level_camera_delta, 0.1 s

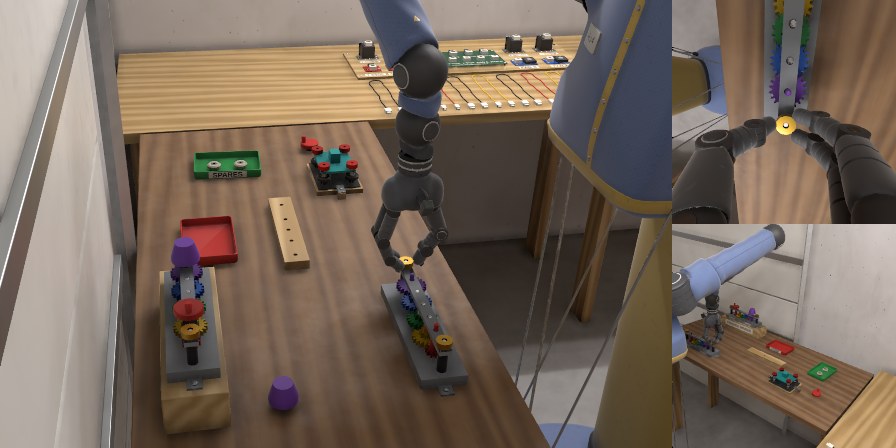R 149 823 1313, 0 100 0, -98 0 -19, 19, tips 0 -22 177, 15 20 178, -15 20 178. Base. Camera 915, 1 50 87, 100 -2 0

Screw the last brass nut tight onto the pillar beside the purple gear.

R500500500500532500482t500503500i500495500m500497500 B500500500
